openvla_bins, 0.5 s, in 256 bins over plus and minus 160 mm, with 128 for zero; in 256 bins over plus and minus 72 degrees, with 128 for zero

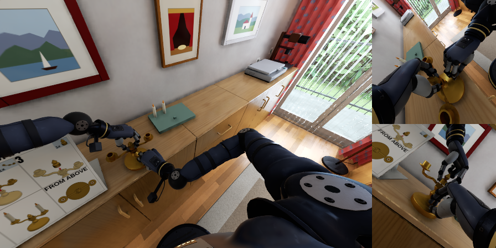R -206 178 594, -54 25 80, -59 -79 -15, 2, tips 15 39 124, 23 56 125, 7 56 125, -10 40 66, -21 39 60. L -247 101 559, -3 71 71, -79 42 -44, 18, tips 17 -31 124, 24 -62 124, 6 -64 125, -10 -43 56, -22 -42 51. Base. Camera 591, 2 -71 -71

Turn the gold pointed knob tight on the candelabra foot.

128 128 128 128 128 128 60 128 129 128 128 128 128 128 128 128 128 128 128 128 128 128 129 128 128 126 193 194 7 127 128 128 128 129 128 128 128 128 128 128 128 128 128 128 128 128 128
